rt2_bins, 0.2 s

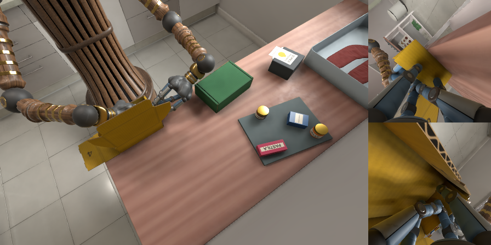R 713 40 810, -8 63 -77, 8 77 63, 0, tips 0 24 161, 32 5 189, -1 29 188, -32 4 190. L 733 122 831, -1 -90 -44, 0 44 -90, 0, tips 0 -30 159, 30 -9 189, 0 -46 192, -31 -4 189. Base. Camera 1218 6 1575, -42 19 -89, 54 84 -8

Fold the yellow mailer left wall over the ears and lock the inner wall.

0 128 127 128 128 128 128 255 128 128 128 128 128 128 128 128 128 127 129 128 128 128 127 128 128 128 255 128 128 128 129 130 128 128 134 127 128 128 128 128 128 128
